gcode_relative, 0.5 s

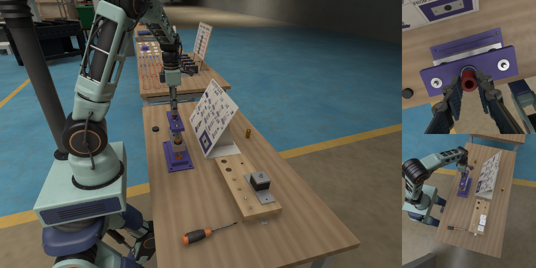R 320 325 258, 0 0 -100, -2 -100 0, 24. Base. Camera 194 -592 699, 22 82 -53, 96 -26 0

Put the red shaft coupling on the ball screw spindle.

G91 G1 X-0.2 Y0.2 Z-11.7 A0.2 B0.1 C0.2 S12.8
